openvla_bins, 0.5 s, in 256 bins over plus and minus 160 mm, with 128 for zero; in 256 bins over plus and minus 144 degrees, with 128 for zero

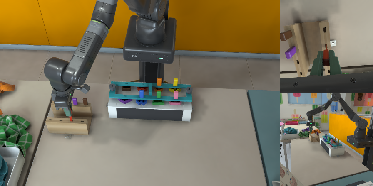R -277 73 1267, 0 67 74, -6 74 -67, 11. Base. Camera 1125, 0 -67 -74

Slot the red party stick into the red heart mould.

169 72 106 128 128 128 19 128 128 128
